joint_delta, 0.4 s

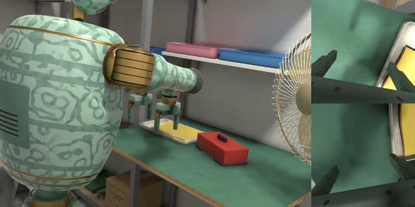R joints 89 5 -95 57 -123 94 -56, 584 -28 82, 0 1 -100, 99 -16 0, 110. L joints 77 17 -67 57 99 -110 -28, 618 154 83, 0 -1 -100, 99 -16 1, 110. Torso joints 280. Base. Camera -596 -815 519, 79 57 -22, 60 -80 8

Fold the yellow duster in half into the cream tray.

done
